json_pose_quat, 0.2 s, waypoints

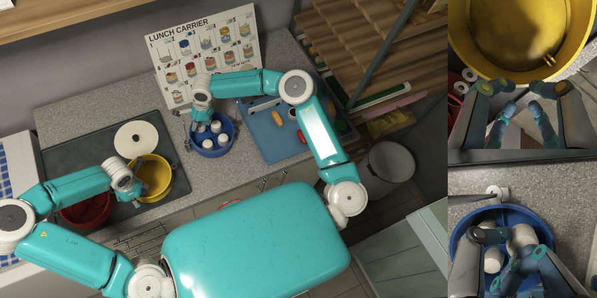R 513 -31 90, 3 10 -99, 67 -74 -6, 37, tips 0 -25 122, -17 0 78, 0 25 126, 11 0 102. L 339 261 83, 1 -1 -100, 3 -100 1, 28, tips 0 21 123, 21 0 122, 0 -21 123, -20 0 123. Base. Camera -93 126 1156, 40 -17 -90, -38 -93 0
{"right": {"position": [0.513, -0.031, 0.090], "rotation": [0.043, -0.931, -0.361, -0.031], "gripper": 0.037, "thumb": [0.000, -0.025, 0.122], "index": [-0.017, 0.000, 0.078], "middle": [0.000, 0.025, 0.126], "ring": [0.011, 0.000, 0.102]}, "left": {"position": [0.339, 0.261, 0.083], "rotation": [0.007, 1.000, 0.017, 0.003], "gripper": 0.028, "thumb": [0.000, 0.021, 0.123], "index": [0.021, 0.000, 0.122], "middle": [0.000, -0.021, 0.123], "ring": [-0.020, 0.000, 0.123]}, "base": [0.000, 0.000, 0.000]}

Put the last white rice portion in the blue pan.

{"right": {"position": [0.513, -0.032, 0.070], "gripper": 0.023, "thumb": [0.000, -0.022, 0.121], "index": [-0.017, 0.000, 0.079], "middle": [0.000, 0.021, 0.125], "ring": [0.014, 0.000, 0.098]}, "left": {"position": [0.346, 0.263, 0.072], "rotation": [0.007, 1.000, 0.008, 0.003], "index": [0.021, 0.000, 0.123], "middle": [0.000, -0.022, 0.123], "ring": [-0.021, 0.000, 0.123]}}
